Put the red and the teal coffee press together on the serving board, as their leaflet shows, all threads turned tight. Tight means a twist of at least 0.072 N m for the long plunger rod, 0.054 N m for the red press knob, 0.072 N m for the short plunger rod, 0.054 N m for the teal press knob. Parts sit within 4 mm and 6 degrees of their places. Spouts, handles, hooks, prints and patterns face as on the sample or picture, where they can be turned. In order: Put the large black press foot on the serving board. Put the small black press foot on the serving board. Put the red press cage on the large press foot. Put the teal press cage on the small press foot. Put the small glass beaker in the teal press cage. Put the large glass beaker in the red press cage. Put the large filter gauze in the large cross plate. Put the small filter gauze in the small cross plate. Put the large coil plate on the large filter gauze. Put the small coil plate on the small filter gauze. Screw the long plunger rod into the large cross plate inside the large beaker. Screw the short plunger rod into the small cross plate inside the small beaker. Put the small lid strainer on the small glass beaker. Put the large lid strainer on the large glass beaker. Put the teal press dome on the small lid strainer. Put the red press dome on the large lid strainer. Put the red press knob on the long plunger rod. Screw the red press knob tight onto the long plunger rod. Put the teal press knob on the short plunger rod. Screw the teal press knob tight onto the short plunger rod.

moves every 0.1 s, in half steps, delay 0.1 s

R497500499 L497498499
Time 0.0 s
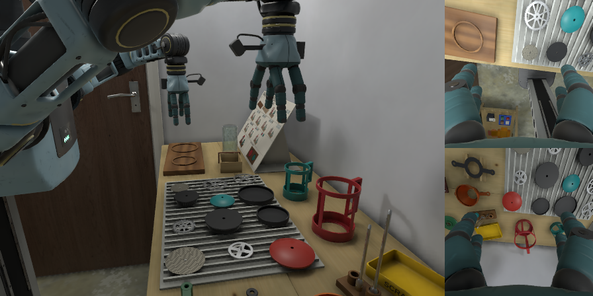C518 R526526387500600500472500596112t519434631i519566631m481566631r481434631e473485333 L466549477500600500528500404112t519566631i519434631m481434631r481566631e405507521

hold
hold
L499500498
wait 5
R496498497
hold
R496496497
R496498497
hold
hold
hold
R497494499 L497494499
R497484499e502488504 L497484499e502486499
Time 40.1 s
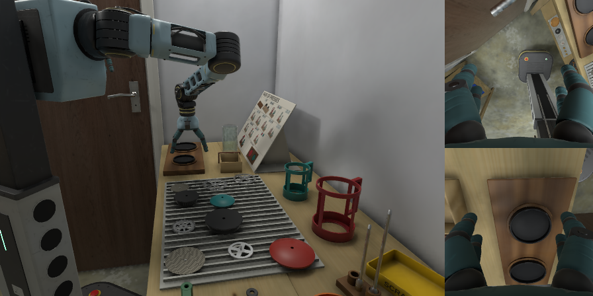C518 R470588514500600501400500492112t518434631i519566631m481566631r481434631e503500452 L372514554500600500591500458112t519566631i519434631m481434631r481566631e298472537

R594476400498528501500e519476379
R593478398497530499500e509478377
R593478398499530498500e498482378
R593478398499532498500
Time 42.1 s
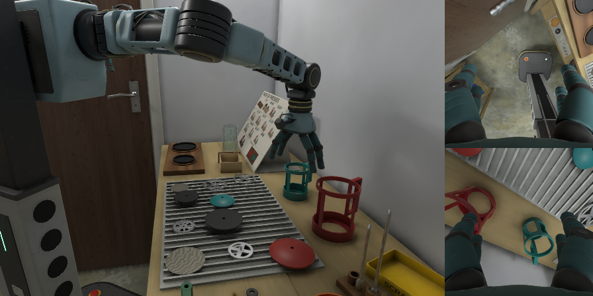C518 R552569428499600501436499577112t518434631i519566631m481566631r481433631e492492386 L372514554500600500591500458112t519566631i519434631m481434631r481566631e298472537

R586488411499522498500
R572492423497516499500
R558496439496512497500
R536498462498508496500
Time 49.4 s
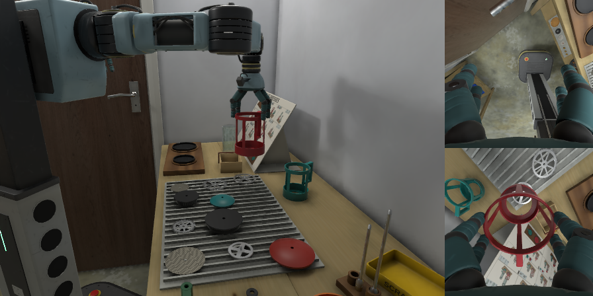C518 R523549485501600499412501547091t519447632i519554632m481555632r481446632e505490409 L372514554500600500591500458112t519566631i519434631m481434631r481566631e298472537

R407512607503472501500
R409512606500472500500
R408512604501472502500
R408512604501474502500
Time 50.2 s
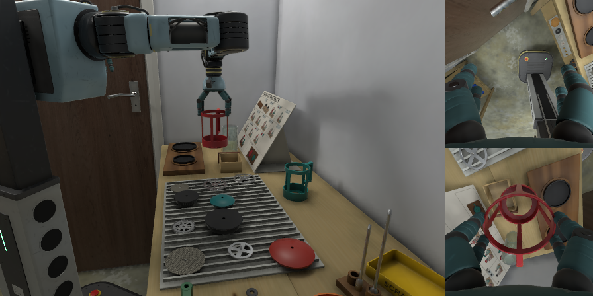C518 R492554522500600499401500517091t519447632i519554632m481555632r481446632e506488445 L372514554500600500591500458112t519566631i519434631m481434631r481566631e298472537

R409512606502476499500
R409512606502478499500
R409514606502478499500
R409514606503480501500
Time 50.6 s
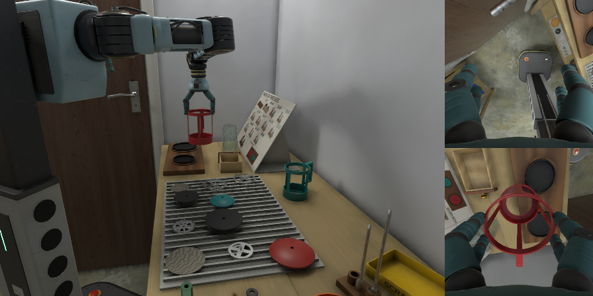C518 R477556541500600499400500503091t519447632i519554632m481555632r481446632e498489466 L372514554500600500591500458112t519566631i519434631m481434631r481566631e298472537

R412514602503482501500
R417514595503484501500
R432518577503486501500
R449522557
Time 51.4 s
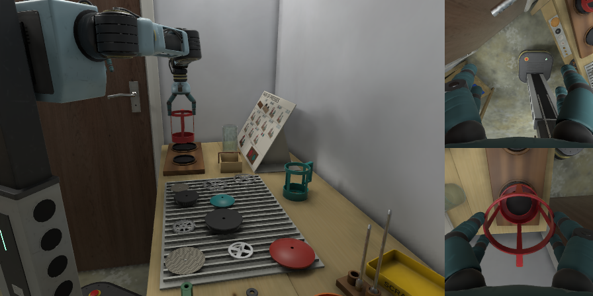C518 R457562564500600500401500489091t519447632i519554632m481555632r481446632e473494490 L372514554500600500591500458112t519566631i519434631m481434631r481566631e298472537

R501498497502500499500i501473501m501472501r501526501
Ri501473501m501472501r501526501
Ri501473501m501472501r501526501
Ri501473501m501472501r501526501
Ri501473501m501472501r501526501
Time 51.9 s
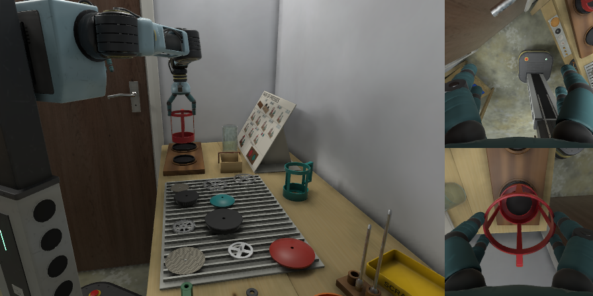C518 R457562565500600500401500489091t519447632i519554632m481555632r481446632e473494490 L372514554500600500591500458112t519566631i519434631m481434631r481566631e298472537

Ri501473501m501472501r501526501
R503498494t499517501i501473501m501472501r501526501
Ri501473501m501472501r501526501
Ri502473501m502472501r502526501
Ri502473501m502472501r502526501
Ri502473501m502472501r502526501
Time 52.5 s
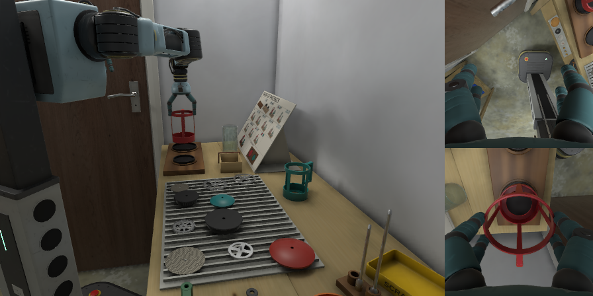C518 R457562564500600500401500489091t519447632i519554632m481555632r481446632e473494490 L372514554500600500591500458112t519566631i519434631m481434631r481566631e298472537

R501498497i502473501m502472501r502526501
Ri502473501m502472501r502526501
R501506497i502473501m502472501r502526501
R503524496i502473501m502472501r502526501
R504538498503498501500i502473501m502472501r502526501
R504540498i502473501m502472501r502526501
R504528498i502473501m502472501r502526501
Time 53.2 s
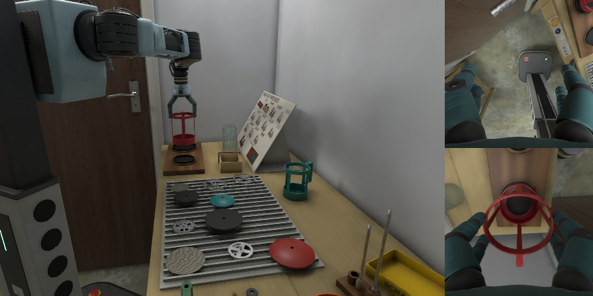C518 R457566564500600500401500489091t519447632i519554632m481555632r481446632e473496490 L372514554500600500591500458112t519566631i519434631m481434631r481566631e298472537

R503516496i502473501m502472501r502526501
Ri502473501m502472501r502526501
Ri502473501m502472501r502526501
Ri502473501m502472501r502526501
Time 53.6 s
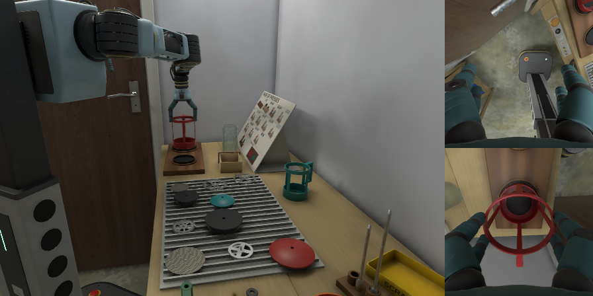C518 R458569565500600501401500488091t519447632i519554632m481555632r481446632e472498490 L372514554500600500591500458112t519566631i519434631m481434631r481566631e298472537

Ri502473501m502472501r502526501
Rt499519501i502470500m502469500r502529500
Rt499529499i502454496m502454496r502544496
R501502497500496500500t499530499i502453495m502452495r502546495
R501508497t499530499i502452495m502451495r502546495
R500512496i502452495m502451495r502546495
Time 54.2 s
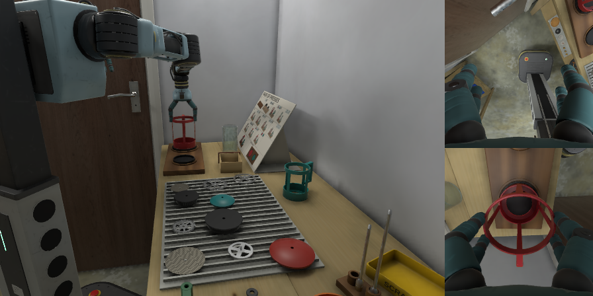C518 R458569565500600501401500487090t519448632i519554632m481555632r481447632e472498490 L372514554500600500591500458112t519566631i519434631m481434631r481566631e298472537

R500518496i502452495m502451495r502546495
R501524497i502452495m502451495r502546495
R501526497i502452495m502451495r502546495
R501528497i502452495m502451495r502546495
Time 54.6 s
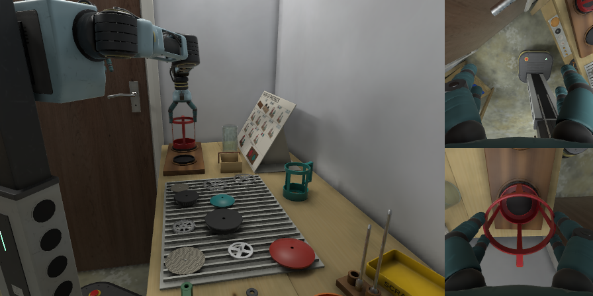C518 R457571565500600501401500486090t519448632i519554632m481555632r481447632e472499490 L372514553500600500591500458112t519566631i519434631m481434631r481566631e298472537

Ri502452495m502451495r502546495
R503520496
hold
hold
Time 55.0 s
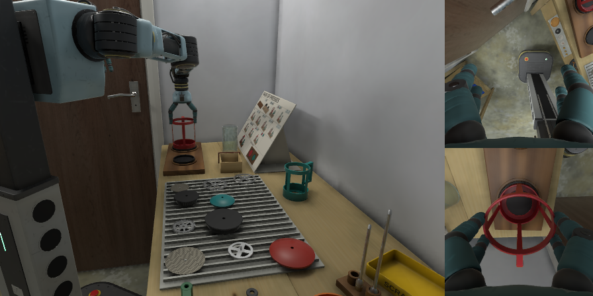C518 R457571565500600502401500486090t519448632i519554632m481555632r481447632e471500490 L371514553500600500591500458112t519566631i519434631m481434631r481566631e298472537

R503510496
R503500496
hold
R501500497
hold
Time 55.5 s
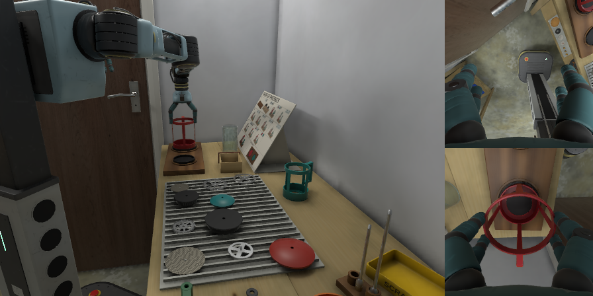C518 R457571565500600501401500486090t519448632i519554632m481555632r481447632e472499490 L372514554500600500591500458112t519566631i519434631m481434631r481566631e298472537

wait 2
Rt500522500i500464499m500463499r500536499
Rt500508501i500488502m500487502r500512502
Rt500499500i500501500m500501500r500499500
Rt500497500i500503500m500503500r500497500
Rt500495500i500504500m500505500r500496500
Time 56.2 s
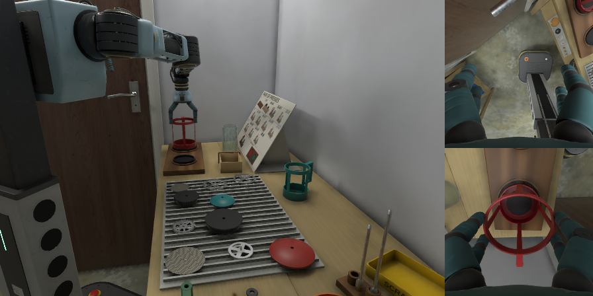C518 R458571565500600501401500486094t519446631i519556632m481557632r481445632e472499490 L372514554500600500591500458112t519566631i519434631m481434631r481566631e298472537

Rt499491500i500508500m500508500r500492500
Rm500506500
Ri500503500m500502500
hold
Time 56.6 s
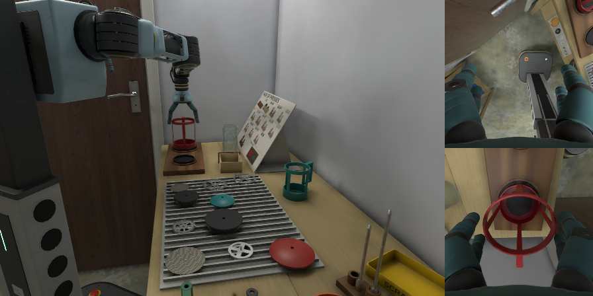C518 R458571565500600501401500486110t519437631i519564631m481564632r481437632e472499490 L372514554500600500591500458112t519566631i519434631m481434631r481566631e298472537

hold
R500468496t500505500i500495500m500495500r500505500
R505438493t500506501i500495501m500495501r500505501
R523420474500506500500t500512503i500482504m500482504r500518504
R543426450500512500500t500503499i500497499m500497499r500502499
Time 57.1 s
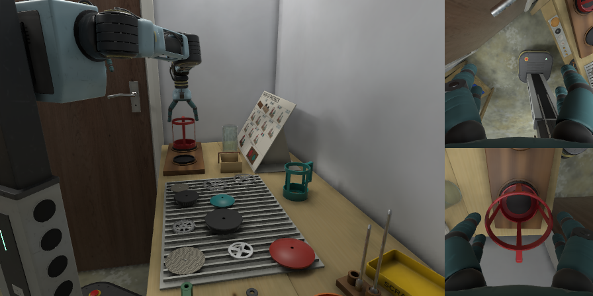C518 R458567565500600501401500486103t518441632i519560632m481560632r481440632e473497490 L372514554500600500591500458112t519566631i519434631m481434631r481566631e298472537

R567452426500518500500m500501498r500499498
R582478411498520501500t500499498i500504497m500504497r500496497
R591500403498524501500t500502500i500499499m500499499r500501499
R592512401498524501500t500501500i500499500m500499500r500502500
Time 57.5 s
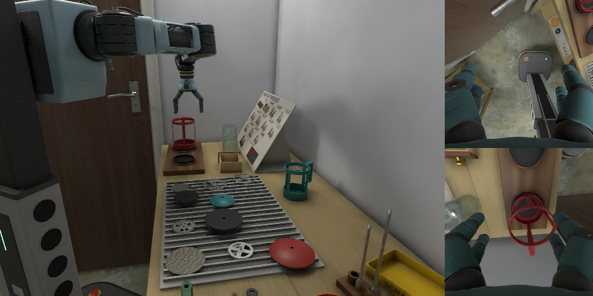C518 R467558554500600502400500495095t518445631i519556632m481556632r481444632e487491480 L372514554500600500591500458112t519566631i519434631m481434631r481566631e298472537

R591516399498526501500t500512501i500482502m500483502r500517502e567494409
R589518400498528501500t500501500i500499500m500498500r500502500
R589518400498530501500t500507500i500489500m500489500r500510500
R590518402498530501500t500495499i500506498m500506498r500494498
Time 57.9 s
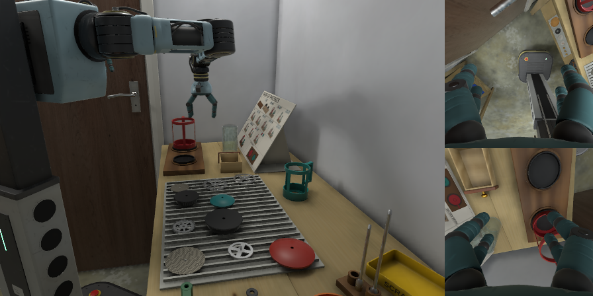C518 R483560538500600502401500510079t518452632i519547633m481547633r481453633e500490463 L372514554500600500591500458112t519566631i519434631m481434631r481566631e298472537

R590518402497530499500i500506499
R590518402497530499500m500507499
R590516402497532499500
R588516403498532501500
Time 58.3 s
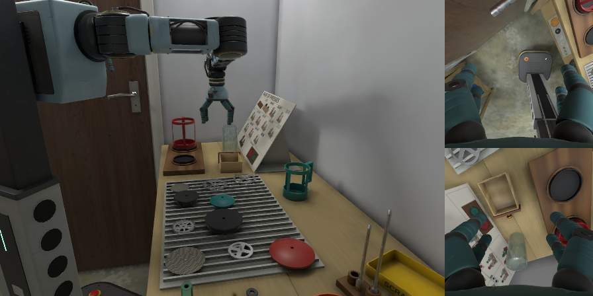C518 R499563521500600501404500528088t518448631i519552631m481552631r481448631e506491446 L372514554500600500591500458112t519566631i519434631m481434631r481566631e298472537

R588516403498532501500
R588518403498532501500
R588516403499532498500
R587516404499530498500
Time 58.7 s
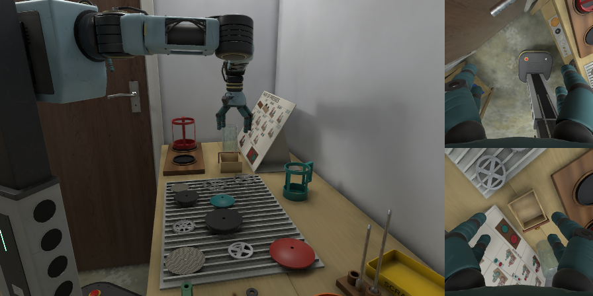C518 R514566504499600501411499546090t518447631i519553631m481553631r481447631e508492430 L372514554500600500591500458112t519566631i519434631m481434631r481566631e298472537

R587516404499530498500
R587516404497528499500
R587516404497528499500
R587516404499528498500
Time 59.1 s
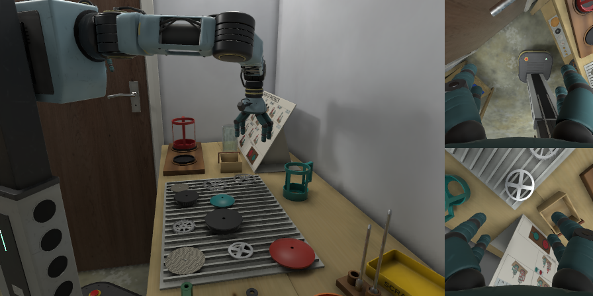C518 R530569488500600501421499562090t518447631i519553631m481553631r481447631e507492417 L372514554500600500591500458112t519566631i519434631m481434631r481566631e298472537

R587514404499526498500
R587514404500524500500
R584514407500522500500
R580514412499520498500
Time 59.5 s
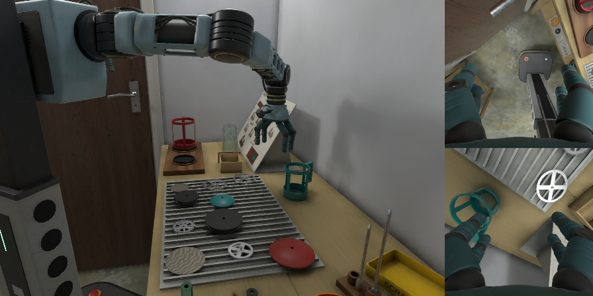C518 R546572471500600500432499573090t518447631i519553631m481553631r481447631e505493410 L372514554500600500591500458112t519566631i519434631m481434631r481566631e298472537

R568512425499516498500
R554508439499512498500
R532504462
hold
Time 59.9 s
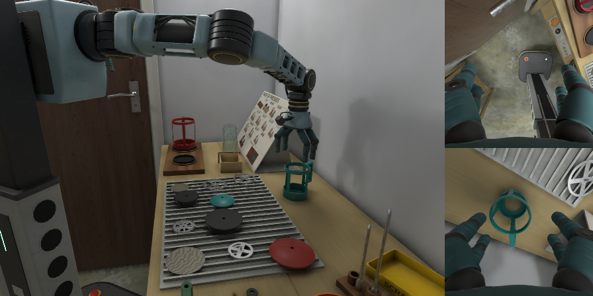C518 R559575457499600500440499580090t518447631i519553631m481553631r481447631e505493409 L372514554500600500591500458112t519566631i519434631m481434631r481566631e298472537

R502498495
hold
hold
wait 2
R494498501
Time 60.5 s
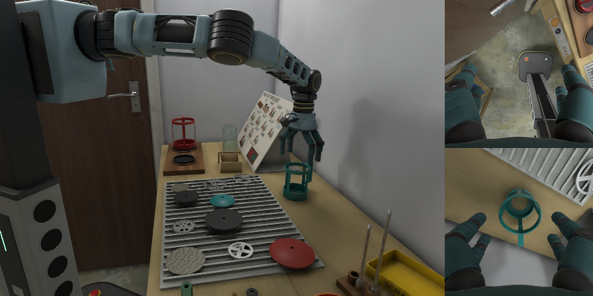C518 R561575455500600500441500581090t518447631i519553631m481553631r481447631e505493410 L372514554500600500591500458112t519566631i519434631m481434631r481566631e298472537

hold
hold
hold
R496516500499496498500
R495532498499494498500
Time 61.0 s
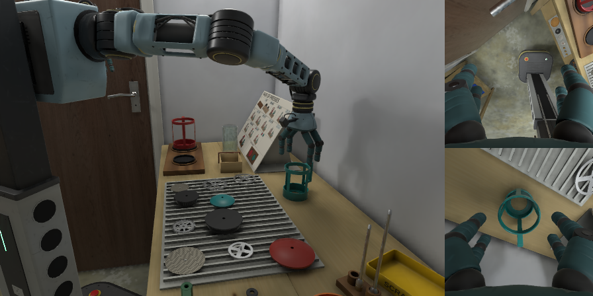C518 R560575455500600500441500581090t518447631i519553631m481553631r481447631e505493409 L372514554500600500591500458112t519566631i519434631m481434631r481566631e298472537

R495538498e506502515
R496534497e508502519
R497530499
R496528497
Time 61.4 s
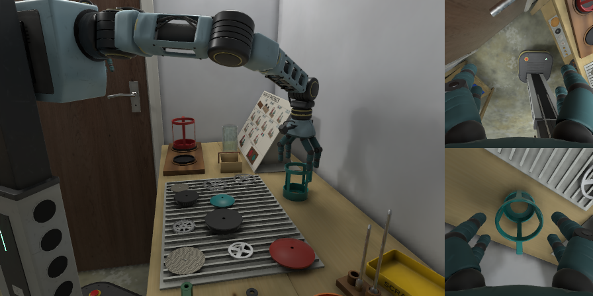C518 R560581455500600500439501579090t518447631i519553631m481553631r481447631e505494411 L372514554500600500591500458112t519566631i519434631m481434631r481566631e298472537

R497518499
R497508499
hold
hold
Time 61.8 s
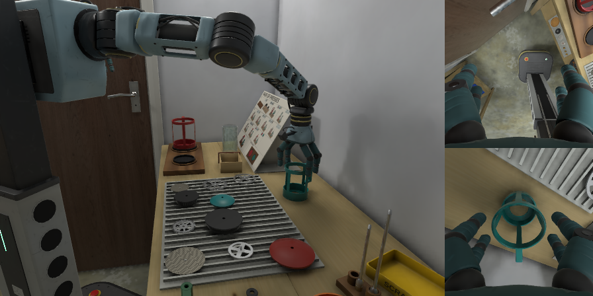C518 R560585455500600500439501579090t518447631i519553631m481553631r481447631e506494413 L372514554500600500591500458112t519566631i519434631m481434631r481566631e298472537

hold
Rt500505500i500496500m500495500r500506500
hold
Rt500505500i500496500m500495500r500506500
Rt500505500i500496500m500495500r500506500
Rt500505500i500496500m500495500r500506500
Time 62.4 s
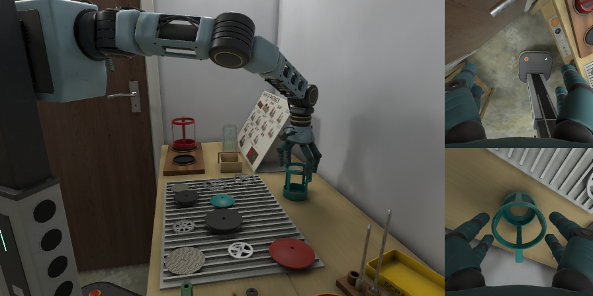C518 R560585455501600500439501579081t518452631i519549631m481548631r481453631e506494413 L372514554500600500591500458112t519566631i519434631m481434631r481566631e298472537

Rt500505500i500496500m500495500r500506500
Rt500505500i500496500m500495500r500506500
Rt500505500i500496500m500495500r500506500
Rt500505500i500495500m500499500r500500501
Rt500499500
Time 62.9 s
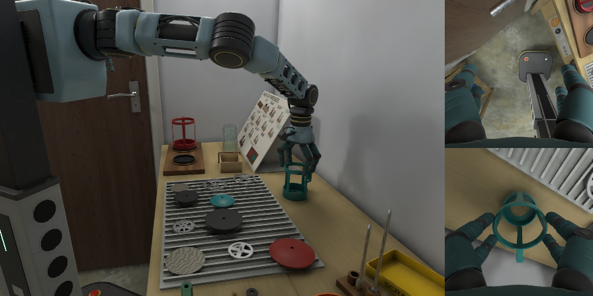C518 R560585455501600500439501579068t518459631i519543631m481544631r481458631e506494413 L372514554500600500591500458112t519566631i519434631m481434631r481566631e298472537

Rt500506500i500491500m500490500r500510500
Rt500513499i500482499m500479499r500521498
Rt500519497i500474496m500472496r500529494
Ri500474496m500472496r500527495
Ri500474496
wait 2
R489472506500488500500
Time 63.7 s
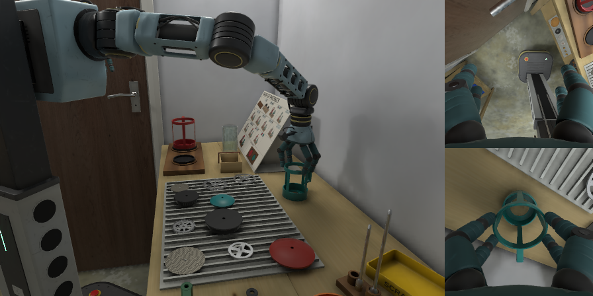C518 R560585455501600500439501579064t519462631i519542631m481543631r481461631e506494413 L372514554500600500591500458112t519566631i519434631m481434631r481566631e298472537

R475448513500474500500
R449438532500450500500
R426446549500428500500
R415460557500414500500
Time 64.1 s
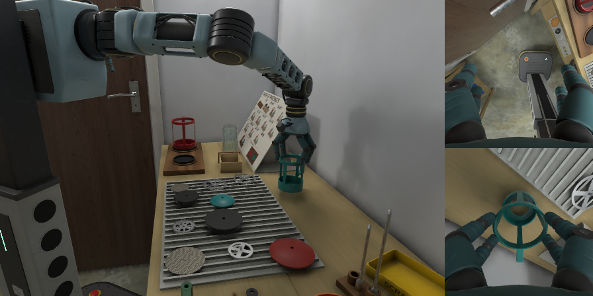C518 R555577459501600500425501566064t519462631i519542631m481543631r481461631e505493409 L372514554500600500591500458112t519566631i519434631m481434631r481566631e298472537

R413470558500408500500
R417476556501406502500
R419480552499406503500
R423480551499406503500
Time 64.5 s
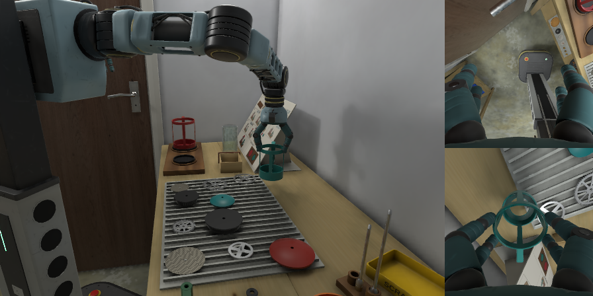C518 R540572469501600500401501517064t519462630i519542631m481543631r481461631e504492406 L372514554500600500591500458112t519566631i519434631m481434631r481566631e298472537

R425480547501406502500
R427480546501406502500
R429482545501406502500
R432484546501408502500
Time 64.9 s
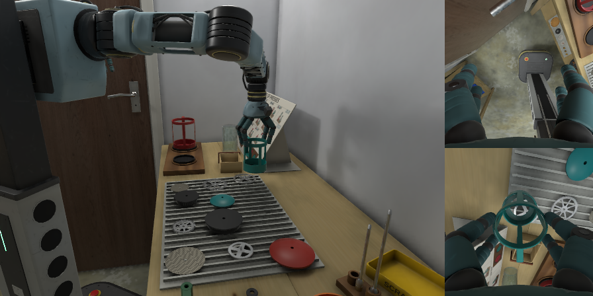C518 R528569477500600500408500461064t519462630i519542631m481543631r481461631e504491407 L372514554500600500591500458112t519566631i519434631m481434631r481566631e298472537

R433484545500408500500
R433486545500408500500
R433486545500406500500
R432490543501406502500e509496538 Le503500501
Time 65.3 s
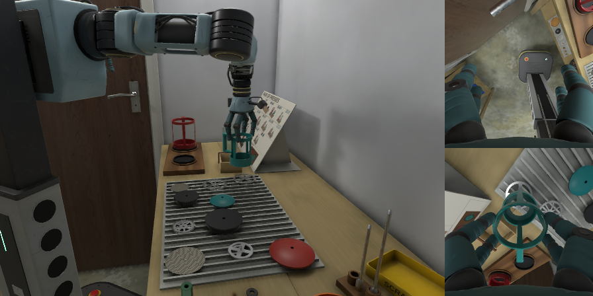C518 R516567485500600500443500418064t519462630i519542631m481543631r481461631e505492411 L372514554500600500591500458112t519566631i519434631m481434631r481566631e298472537

R432492543501406502500
R434494542501408502500
R432496543500408500500
R432498543500406500500
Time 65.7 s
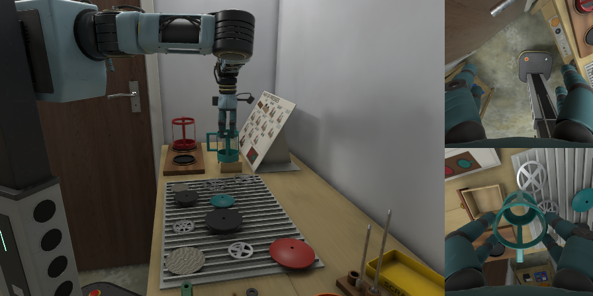C518 R505566493500600500496500400064t519462630i519542631m481543631r481461631e507491418 L372514554500600500591500458112t519566631i519434631m481434631r481566631e298472537

R431498544500406500500
R430500547501406502500
R428500548501408502500e502496567
R426500549501408502500
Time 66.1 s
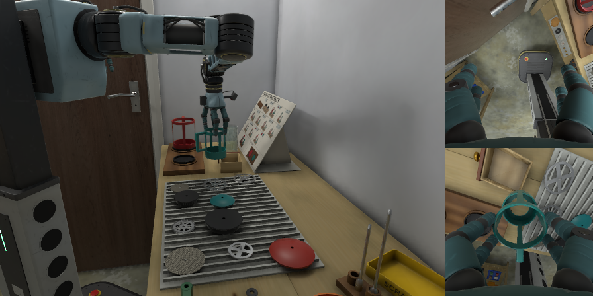C518 R493566501500600499551499414064t519462630i519542631m481543631r481461631e508492428 L372514554500600500591500458112t519566631i519434631m481434631r481566631e298472537

R424500550501408502500
R419500552501406502500
R416502554501406502500
R410502557502408499500
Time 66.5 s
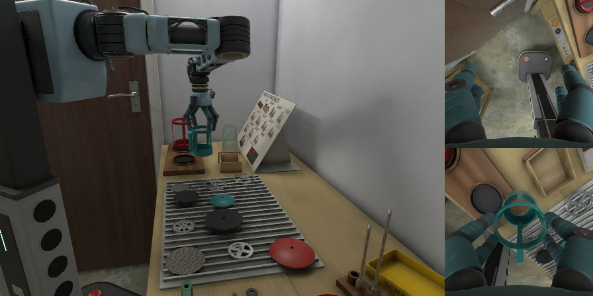C518 R480566511500600499589500455064t519462630i519542631m481543631r481461631e507492440 L372514554500600500591500458112t519566631i519434631m481434631r481566631e298472537

R410506557502414499500
R423512551501430502500
R439518539501448502500
R464514522501470502500
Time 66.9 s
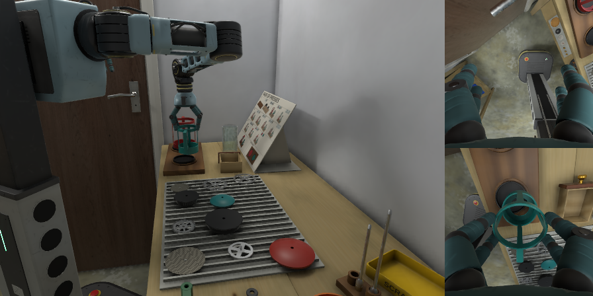C518 R465568520500600499600500502064t519462630i519542631m481543631r481461631e503493455 L372514554500600500591500458112t519566631i519434631m481434631r481566631e298472537

hold
R496500500
hold
hold
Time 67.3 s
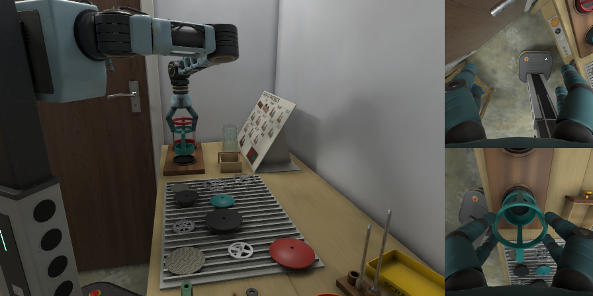C518 R462570523500600499599500511064t519462630i519542631m481543631r481461631e501494460 L372514554500600500591500458112t519566631i519434631m481434631r481566631e298472537

hold
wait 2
R503500496
hold
hold
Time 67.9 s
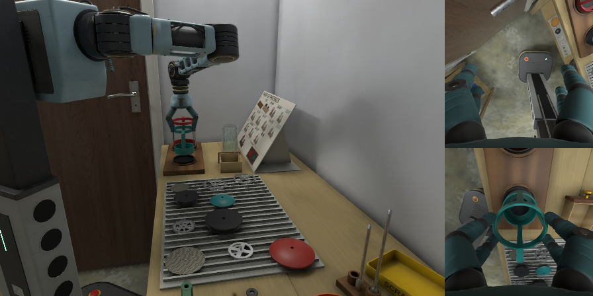C518 R462570523500600500599500511064t519462630i519542631m481543631r481461631e501494460 L372514554500600500591500458112t519566631i519434631m481434631r481566631e298472537

hold
R496508497
R494516497
R492524498499500498500
R494526497
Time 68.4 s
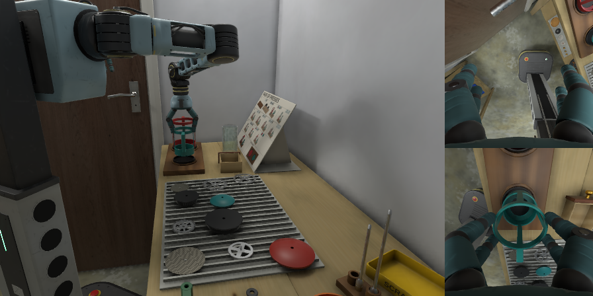C518 R462571522500600500599500511064t519462630i519542631m481543631r481461631e501495460 L372514554500600500591500458112t519566631i519434631m481434631r481566631e298472537

R496526497
R499524498500500500500t499516498i501474496m501472495r501526495
R501518497i501474496m501472495r501526495
Ri501474496m501472496r501526495
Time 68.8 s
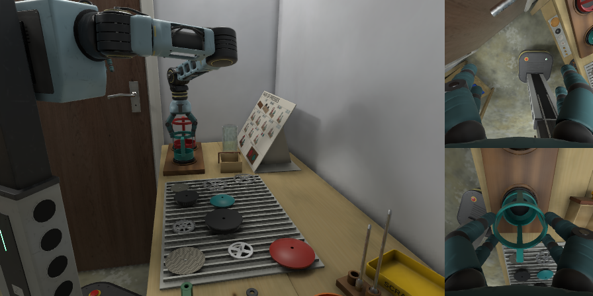C518 R461576522501600499599500511064t519462631i519542631m481543631r481461631e500497461 L372514554500600500591500458112t519566631i519434631m481434631r481566631e298472537

Ri501474496m501473496r501526495
Ri501474496m501473496r501526495
Ri501474496m501473496r501526495
Ri501474496m501473496r501526495
Rt500524495i501462491m501460490r501537489
R498502496500496500500t500528494i501456488m501455487r501542486
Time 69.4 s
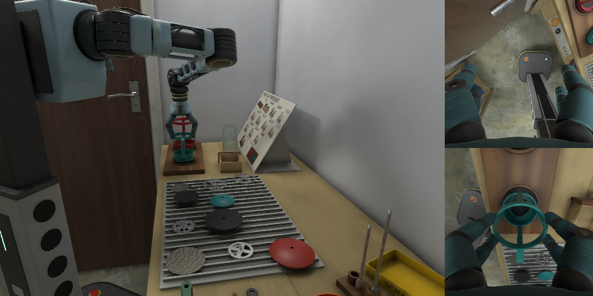C518 R461576522500600499599500511064t519462631i519542631m481543631r481461631e500497461 L372514554500600500591500458112t519566631i519434631m481434631r481566631e298472537

R498506496i501456487m501454486r501543485
R499512498i501456487m501454486r501543486
R499518498i501455487m501454486r501543486
R501522497i501456487m501455486r501543485e497504504
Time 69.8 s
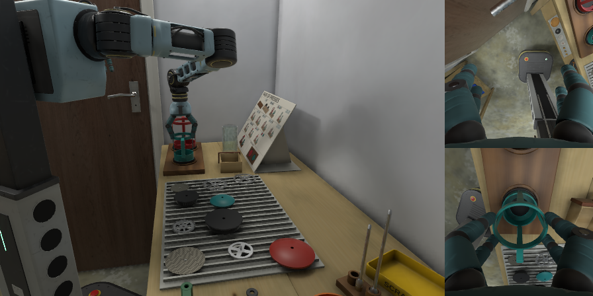C518 R461577522501600499599500513063t519462630i519542631m481542631r481462631e500497462 L372514554500600500591500458112t519566631i519434631m481434631r481566631e298472537

R501522497i501456487m501455486r501543485e497504504
R503522496i501456487m501455486r501543485e497504504
R502520495i501456487m501455487r501543486
R500520496
